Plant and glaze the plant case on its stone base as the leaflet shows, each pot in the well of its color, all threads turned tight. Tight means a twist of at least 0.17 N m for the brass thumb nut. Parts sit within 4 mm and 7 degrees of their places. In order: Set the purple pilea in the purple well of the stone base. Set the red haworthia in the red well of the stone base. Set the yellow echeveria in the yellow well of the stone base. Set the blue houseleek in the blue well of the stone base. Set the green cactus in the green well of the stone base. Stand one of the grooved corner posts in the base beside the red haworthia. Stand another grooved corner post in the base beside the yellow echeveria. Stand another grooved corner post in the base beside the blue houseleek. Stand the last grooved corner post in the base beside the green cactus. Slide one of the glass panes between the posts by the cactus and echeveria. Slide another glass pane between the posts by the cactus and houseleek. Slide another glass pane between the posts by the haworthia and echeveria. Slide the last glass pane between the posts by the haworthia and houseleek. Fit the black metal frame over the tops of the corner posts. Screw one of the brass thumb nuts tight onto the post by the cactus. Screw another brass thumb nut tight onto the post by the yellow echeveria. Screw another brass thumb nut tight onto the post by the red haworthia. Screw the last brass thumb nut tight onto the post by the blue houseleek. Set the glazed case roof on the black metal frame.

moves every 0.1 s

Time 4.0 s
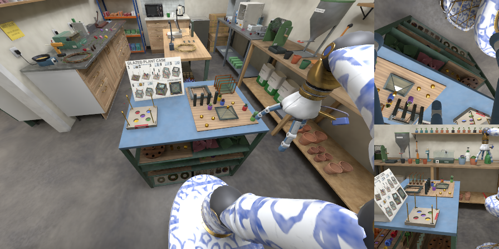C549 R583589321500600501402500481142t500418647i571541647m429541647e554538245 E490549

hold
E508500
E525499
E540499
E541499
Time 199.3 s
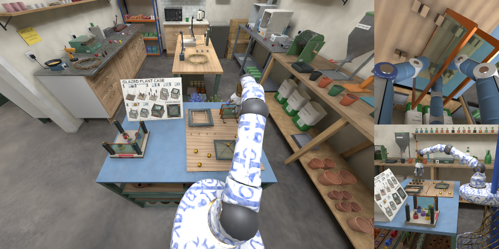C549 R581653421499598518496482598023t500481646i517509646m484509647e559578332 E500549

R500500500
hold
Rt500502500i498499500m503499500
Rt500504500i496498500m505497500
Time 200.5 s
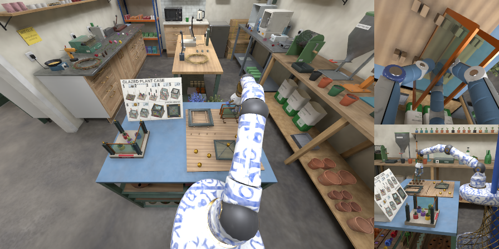C549 R581653421499598518496482598005t500488647i508505647m493505648e559578332 E500549

Rt500502499i498499499m502498499
Rt500509496i492495494m509495493
Rt500515493i485491489m516491488
Rt500518491i480488485m520488484
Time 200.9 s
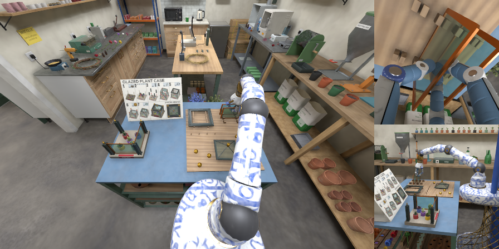C549 R581653421499598517496483598001t500489646i507504646m495504646e559578332 E500549

R500498500i481489486
R500494500
R499487500
R498479499
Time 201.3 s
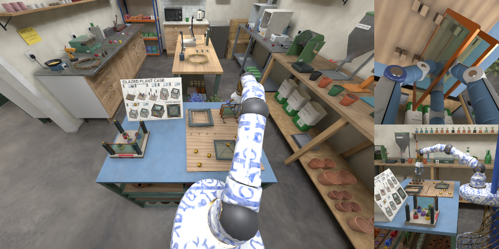C549 R581651420499598517496483598000t500490646i506504646m495504646e559578332 E500549

R495472498500498499500
R485470494499495499500
R473472490499493499500
R463476486499491498500
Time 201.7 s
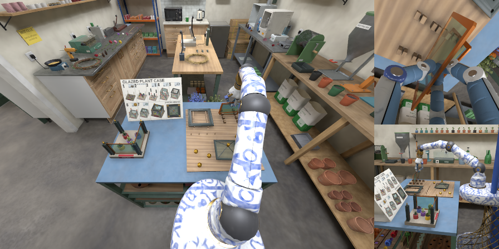C549 R573638417500599517488483598000t500490646i506504646m495504646e555571329 E500549

R458479484498489498500
R456481484498487498500
R456483484498486498500
R455483483498486498500
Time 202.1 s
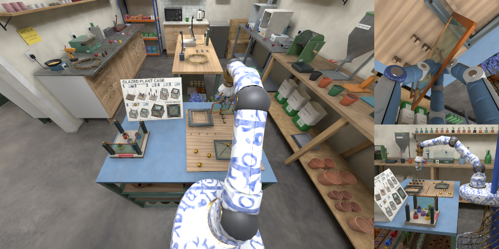C549 R554630410500599515468486594000t500490646i506504646m495504646e547559321 E500549

R455482484498486498500
R455482484498486498500
R456483484497486498500
R455483483497486498500
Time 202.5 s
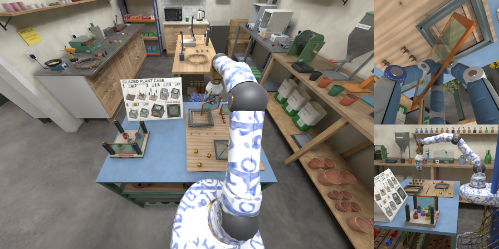C549 R534623403501599512449490585000t500490646i506504646m495504646e539553315 E500549

R456483484498487498500
R455482484498487499500
R457483484498488499500
R461485486499491499500
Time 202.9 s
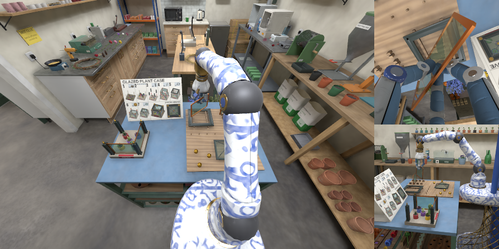C549 R518616397501599510435493576000t500490646i506504646m495504646e533549310 E500549

R467487488499493499500
R477490491499495500500
R485494494499497500500
R493497497
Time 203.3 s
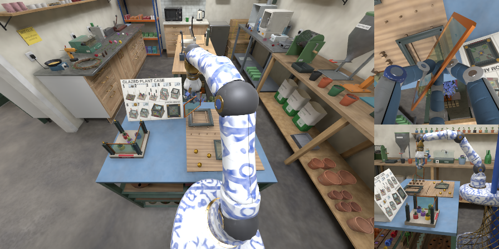C549 R506612392502600509429495570000t500490646i506504646m495504646e529548308 E500549

hold
hold
hold
B500502500
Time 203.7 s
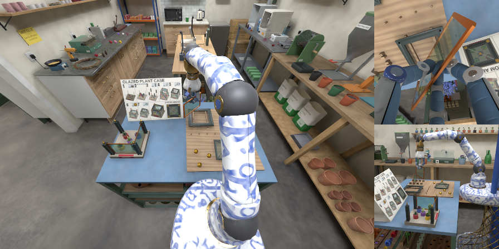C549 R506612392502600509429495570000t500490646i506504646m495504646e529548308 E500549

R500499500 B499509500
B498518500
B497526500
B497534500
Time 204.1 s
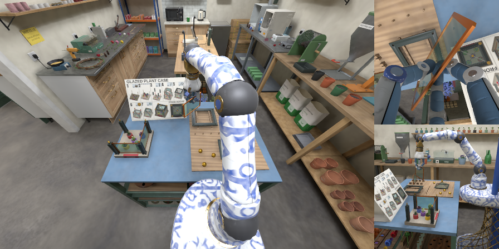C549 R506612392501600509429495570000t500490646i506504646m495504646e529548308 E500549

B496540500
B496543500
B495544500
B495543500
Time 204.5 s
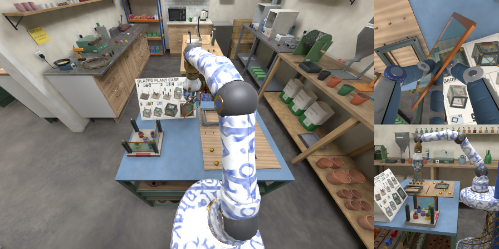C549 R506612392501600509429495570000t500490646i506504646m495504646e531548309 E500549

B496541500
B497536500
B497529500
B497521500
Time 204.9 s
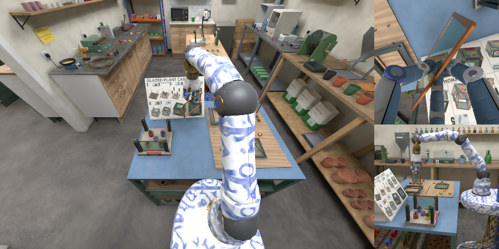C549 R506612392502600509429495570000t500490646i506504646m495504646e530548309 E500549

B499512500
hold
hold
hold
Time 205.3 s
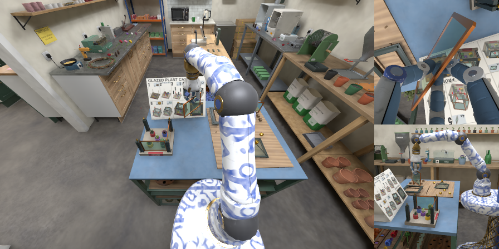C549 R506612392501600509429495570000t500490646i506504646m495504646e528548308 E500549

hold
hold
hold
hold
hold
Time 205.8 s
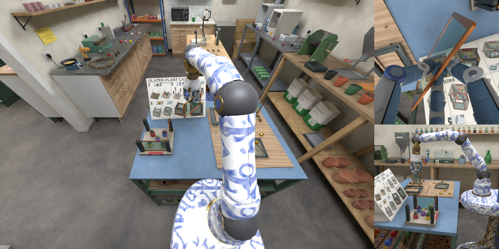C549 R506612392502600509429495570000t500490646i506504646m495504646e529548308 E500549

R492500497500498500500
R483500493500496500500
R471500488499493499500
R461501485499490499500
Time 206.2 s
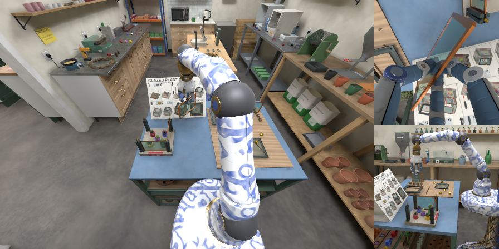C549 R499612389502600508425496566000t500490646i506504646m495504646e527548308 E500549

R455502483498487499500
R453501482498485499500
R452501482498484499500
R452501481498483499500
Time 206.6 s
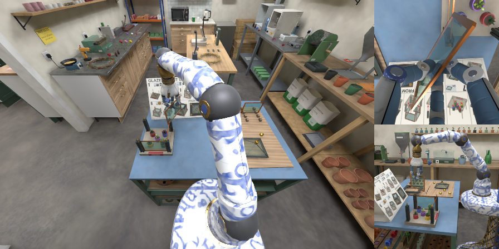C549 R477613380502600506411499546000t500490646i506504646m495504646e520550307 E500549

R452502481498482499500
R453502482498482499500
R453501482497483499500
R453501482497483500500
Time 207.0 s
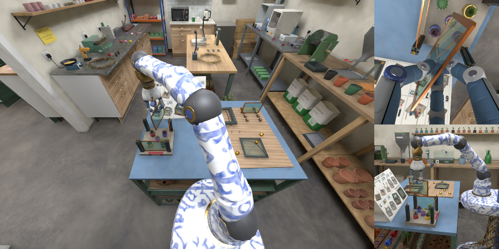C549 R456614372503600503402502521000t500490646i506504646m495504646e510555309 E500549

R452502482498484500500
R454502483499486500500
R461504485499489500500
R471507489499492500500
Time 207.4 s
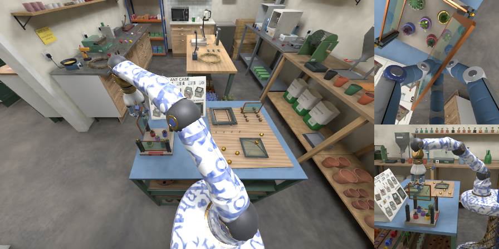C549 R438616365503600501400503502000t500490646i506504646m495504646e498563311 E500549

R483510494499496500500
R493510497499498501500
R498506499500499501500
hold
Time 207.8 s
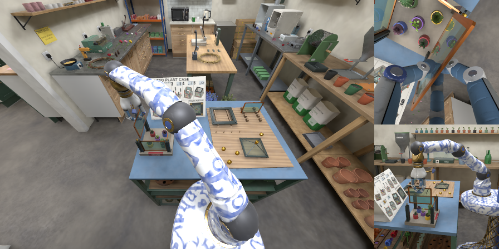C549 R434619364503600501400503499000t500490646i506504646m495504646e495566311 E500549

hold
R501499500
hold
hold
hold
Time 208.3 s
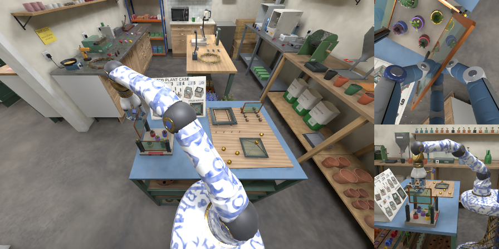C549 R434619364503600501400503499000t500490646i506504646m495504646e495565311 E500549

R496502501
R493504501500501501500
R492505501500501502500
R494503501500501502500
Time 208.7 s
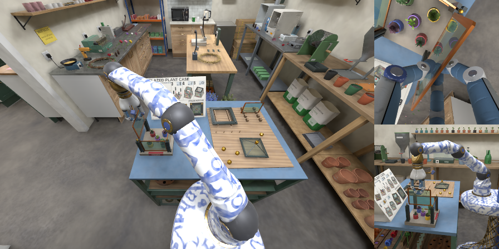C549 R432621364501600501400501500000t500490646i506504646m495504646e494567312 E500549

R496501501
hold
hold
hold
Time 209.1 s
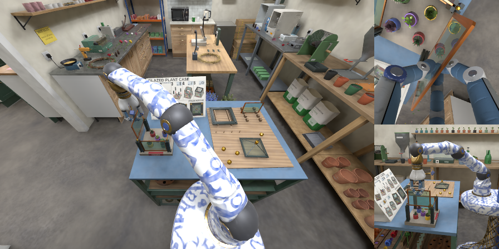C549 R431621364500600501400500500000t500490646i506504646m495504646e493568312 E500549

hold
hold
R501500500
R500501500
R500502500
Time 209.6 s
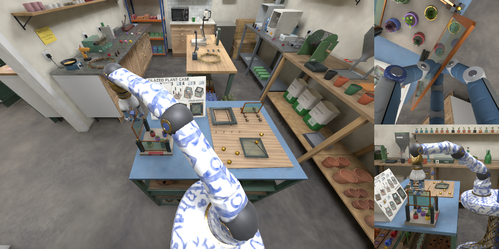C549 R431622364500600501400500500000t500490646i506504646m495504646e493568312 E500549

R500504500
R501504500501500501500
R500505500
R500504499500500500500
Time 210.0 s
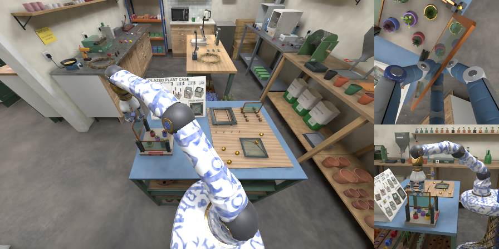C549 R431624364500600502400500500000t500490646i506504646m495504646e494567312 E500549

R500503500
hold
hold
hold
R500507499
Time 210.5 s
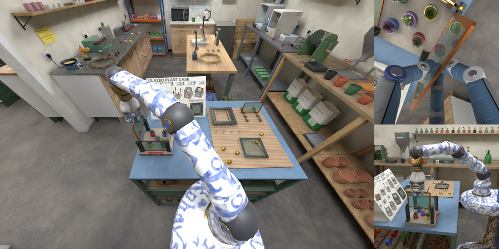C549 R431625364500600501400500500000t500490646i506504646m495504646e494568312 E500549

R500515499
R500522500
R500526500
R500528500
